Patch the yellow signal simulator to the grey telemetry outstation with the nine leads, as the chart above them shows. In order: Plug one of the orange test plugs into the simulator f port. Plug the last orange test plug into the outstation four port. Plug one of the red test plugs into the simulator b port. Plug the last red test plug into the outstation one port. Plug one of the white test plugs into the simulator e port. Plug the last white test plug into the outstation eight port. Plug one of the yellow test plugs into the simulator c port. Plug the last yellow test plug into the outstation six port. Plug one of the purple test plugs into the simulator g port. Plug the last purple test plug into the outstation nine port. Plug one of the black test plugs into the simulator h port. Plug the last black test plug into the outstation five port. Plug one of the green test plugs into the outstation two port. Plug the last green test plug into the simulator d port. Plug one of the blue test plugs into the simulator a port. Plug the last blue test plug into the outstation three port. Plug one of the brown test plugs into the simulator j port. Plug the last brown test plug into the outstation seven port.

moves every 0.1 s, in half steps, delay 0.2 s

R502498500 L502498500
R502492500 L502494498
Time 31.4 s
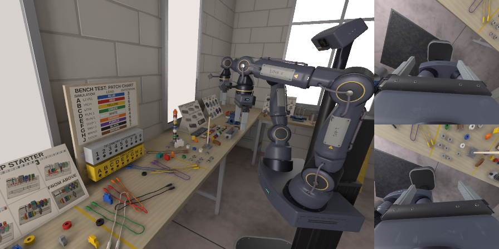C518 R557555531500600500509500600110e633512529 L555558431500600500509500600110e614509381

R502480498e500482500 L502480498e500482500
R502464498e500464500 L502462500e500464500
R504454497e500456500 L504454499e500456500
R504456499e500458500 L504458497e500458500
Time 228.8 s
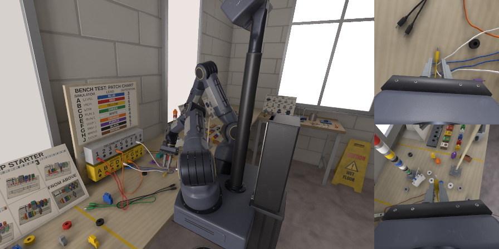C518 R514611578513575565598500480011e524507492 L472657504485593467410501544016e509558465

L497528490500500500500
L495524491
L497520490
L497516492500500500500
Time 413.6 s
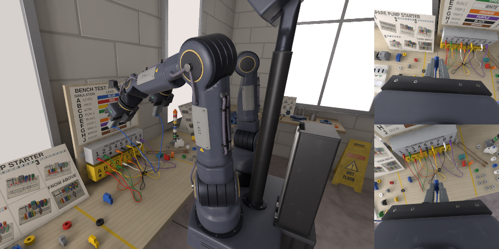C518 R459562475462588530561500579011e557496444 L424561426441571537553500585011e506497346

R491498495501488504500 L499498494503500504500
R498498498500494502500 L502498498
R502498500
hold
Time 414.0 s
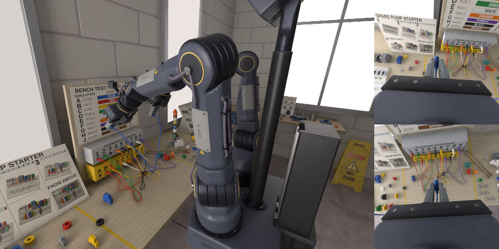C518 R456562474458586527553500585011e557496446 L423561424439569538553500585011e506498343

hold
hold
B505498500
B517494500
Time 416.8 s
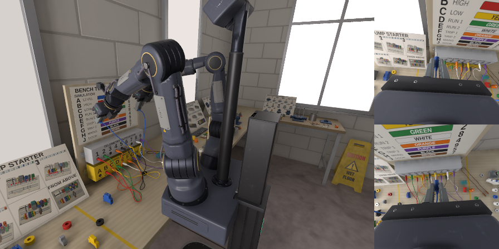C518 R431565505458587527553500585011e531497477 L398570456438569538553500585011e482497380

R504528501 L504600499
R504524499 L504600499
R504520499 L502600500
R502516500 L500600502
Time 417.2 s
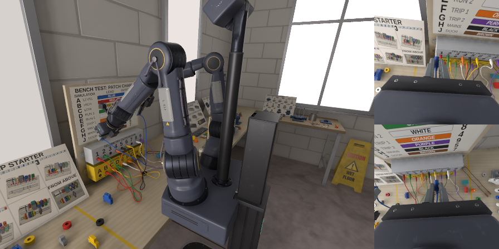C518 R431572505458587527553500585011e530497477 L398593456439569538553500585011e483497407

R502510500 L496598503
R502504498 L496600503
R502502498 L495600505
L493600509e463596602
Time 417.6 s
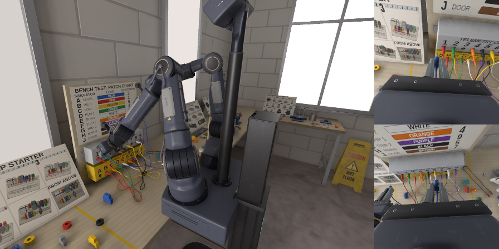C518 R431574505458587527553500585011e529497476 L397615457438569538553500585011e479511439

L492596515e469600587
L493592527
L493582537
L491570539
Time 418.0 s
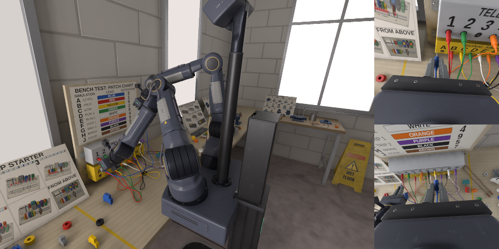C518 R431575505458587527553500585011e529497476 L395639461438569538553500585011e471532458

L488556534
L489538522e495542521
L491526511
L496512503
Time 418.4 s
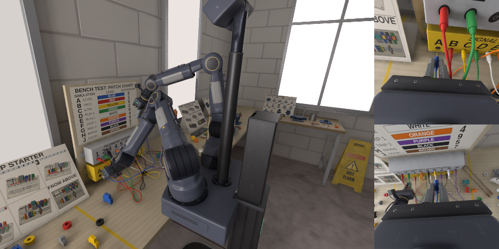C518 R431575505458587527553500585011e529497476 L392651468438569538553500585011e469546465

hold
hold
hold
L502498500
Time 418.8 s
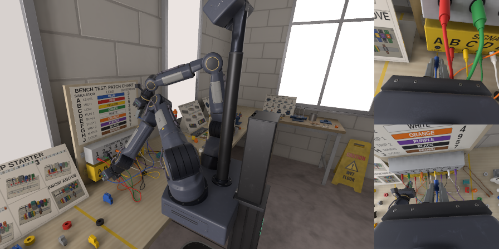C518 R431575505458587527553500585011e529497476 L392652468439569538553500585011e469548466

hold
hold
hold
hold
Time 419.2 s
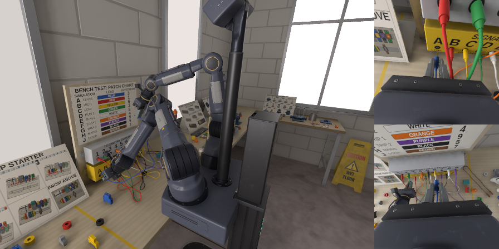C518 R431575505458587527553500585011e529497476 L392652468439569538553500585011e469548466

hold
L494498503498500498500
L489496508497500496500
L487496508497498496500
L489498506e482486486
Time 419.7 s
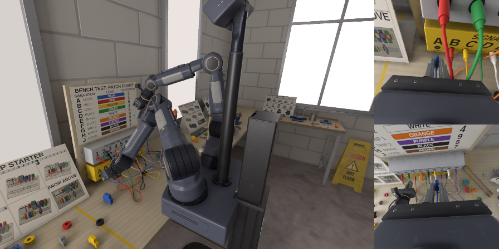C518 R431575505458587527553500585011e529497476 L391652469439570538553500585011e467546465

L491498505e478488485
L491498505e480492486
L491500505e485496490
L493498505500500498500e489498493
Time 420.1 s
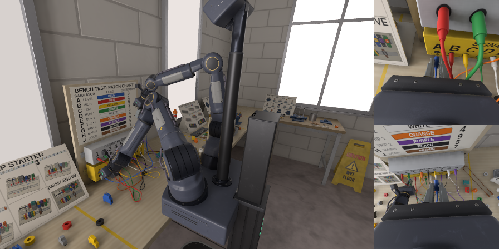C518 R431575505458587527553500585011e529497476 L388652470440571537552500585010e464544462

L494498503
hold
hold
hold
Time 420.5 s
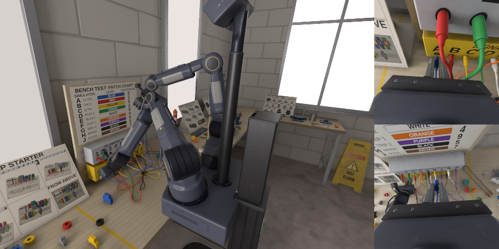C518 R431575505458587527553500585011e529497476 L388652471440571537552500585010e463544462

hold
L491498505
L485498508
L481498509
L479498511
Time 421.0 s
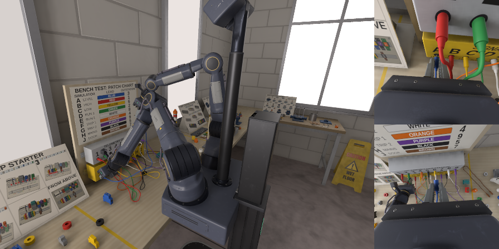C518 R431575505458587527553500585011e529497476 L387652471440571536552501585010e463544462

L476498513
L476498513
L476498513
R498500500 L477498513
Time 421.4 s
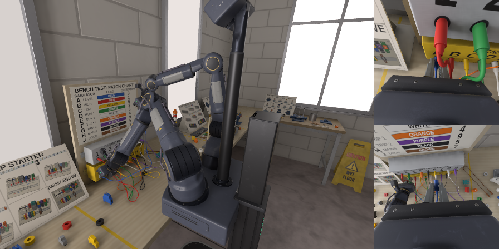C518 R432574505458586527553500585011e529497476 L386652472440572536553501585011e461544461

L489498506
L498498500
L500498500
hold
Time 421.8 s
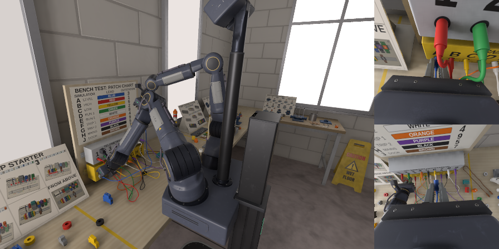C518 R431575506458587527553500585011e529497476 L386652472440571536553501585011e462544461

L498498500
hold
L502498500500500500500
hold
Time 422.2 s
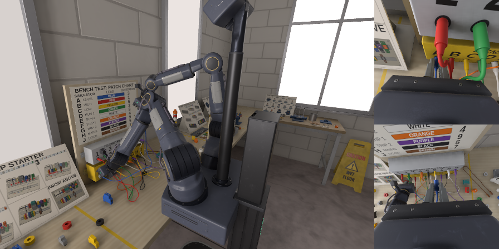C518 R431575506458587527553500585011e529497476 L386652472440571536552501585011e462544461

hold
hold
L502498498500500500510
hold
L502498498500500498500
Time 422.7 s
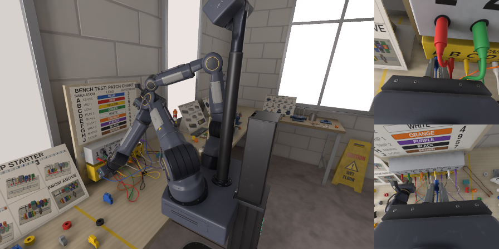C518 R431575506458587527553500585011e529497476 L386652472439571536552501585011e463544462

hold
L502498500
L511484492
L524464485
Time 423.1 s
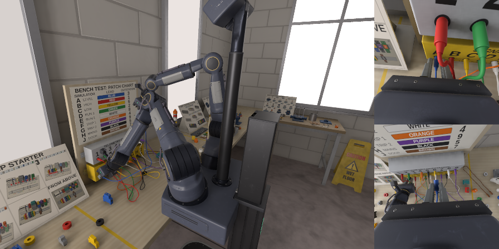C518 R431575506458587527553500585011e529497476 L386652472440571536552501585020e462544462

L530434482
L534412481
R494508485498500498500 L528402484e539408442
R482522470497498496500 L519398487
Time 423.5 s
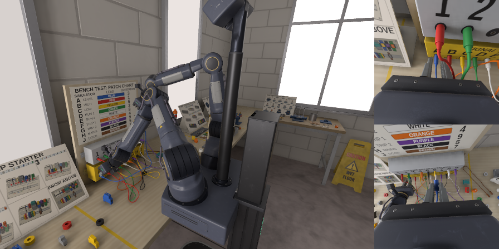C518 R431575506458587527553500585011e529497476 L392638468440571536552501585020e468530455

R468534454497498494500 L514398484500500498500
R458544439495500493500 L513398476497500496500
R455550433493500493500 L510416454494500489500
R455552433493500493500 L507438429489500481500
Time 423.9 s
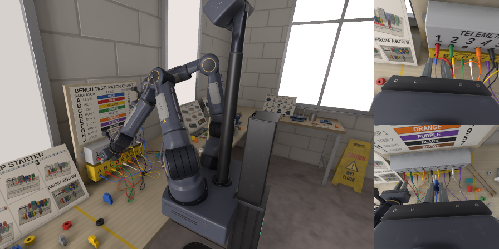C518 R424582496462589524553499585011e519500471 L395617465441573535552501585020e474510435

R456554441495500493500 L499462411487500477500
R460554453495500495500 L496478408485500478500e451492341
R463560466496498497500 L498486407485498476500e475502386
R465572482497498496500 L504492405484500472500e489506415
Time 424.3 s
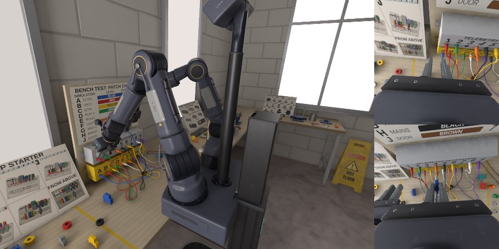C518 R416593485467592521553500585011e505508465 L395608450451582529552501585021e464501396

R466580498498500498500 L502492407484500474500e498508440
R469584510 L503492415485500476500e501506462
R477576513 L503494433487502479500e499502480
R487568512 L502496451492502485500
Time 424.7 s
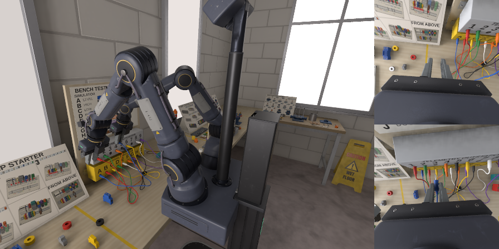C518 R406612482469593519553500585011e492518464 L395606427471594518552500585021e463502381

R493554507 L502496469495500493500
R497540504
R498522502 L502498498
R502510502
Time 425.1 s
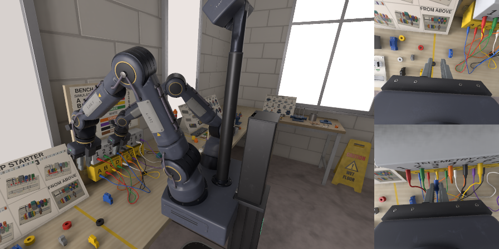C518 R404624484469593519552500585011e486524464 L395605419478597514553500585021e463502379

hold
hold
hold
hold
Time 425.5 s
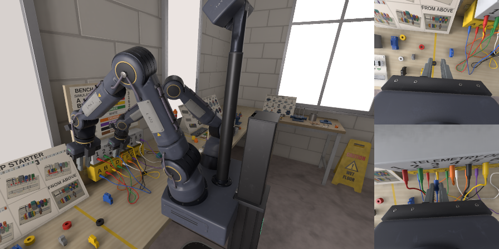C518 R403626484468593519552500585011e485525464 L395605419478597514553500585021e463502379

R502498502
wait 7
R497498506
R491498511
R489498511 L502498502
R491498507
